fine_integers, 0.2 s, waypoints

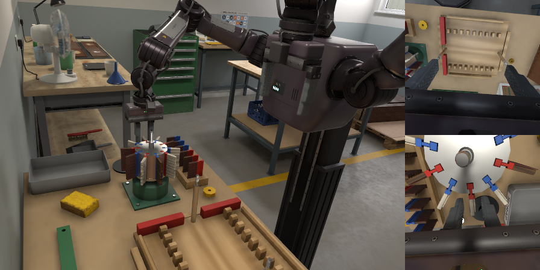R 541 -167 160, 0 -1 -100, 100 0 0, 29. L 375 239 423, 0 0 -100, 0 100 0, 110. Base. Camera 812 688 609, -45 -79 -43, -89 46 9
54146,-16694,16027,22152,22255,-95,2853,37466,23946,42346,0,-31395,18,11000,0,0,0

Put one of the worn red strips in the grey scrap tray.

54165,-16756,14289,22162,22249,37,0,37492,23825,42363,-2,-31396,-2,11000,3,4,2
